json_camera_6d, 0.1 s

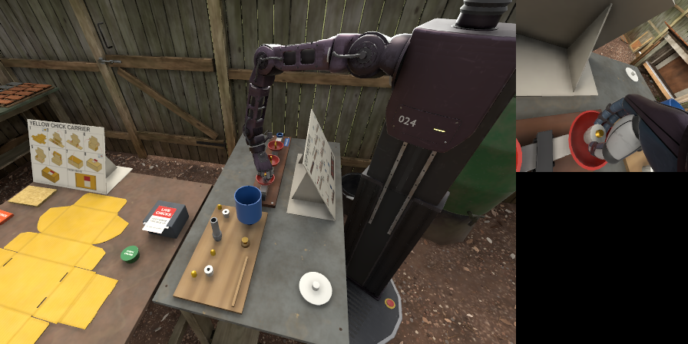R 30 16 992, -3 68 73, 47 66 -59, 20, tips 12 23 104, 20 56 105, 5 55 105, -8 35 48, -18 35 43. Base. Camera 758, -3 -76 -65
{"arm": {"position": [0.030, 0.016, 0.992], "rotation": [0.881, -0.326, 0.342, 0.472, 0.659, -0.585], "gripper": 0.020, "thumb": [0.012, 0.023, 0.104], "index": [0.020, 0.056, 0.105], "middle": [0.005, 0.055, 0.105], "ring": [-0.008, 0.035, 0.048], "little": [-0.018, 0.035, 0.043]}, "base": [0.000, 0.000, 0.000]}

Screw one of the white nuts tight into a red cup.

{"arm": {"position": [0.031, 0.015, 0.993], "rotation": [1.000, -0.028, -0.008, 0.016, 0.750, -0.661], "gripper": 0.005, "thumb": [0.015, 0.036, 0.100], "index": [0.019, 0.046, 0.102], "middle": [0.005, 0.051, 0.103], "ring": [-0.008, 0.035, 0.047], "little": [-0.018, 0.035, 0.042]}, "base": [0.000, 0.000, 0.000]}
